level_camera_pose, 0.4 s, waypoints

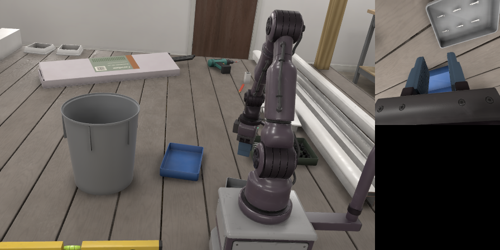R 233 563 962, 0 100 0, -34 0 -94, 32. Camera 723, 3 45 89, 100 -8 0
R558641490500600500466500406032

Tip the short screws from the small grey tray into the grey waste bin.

R560656490500600501480501402032
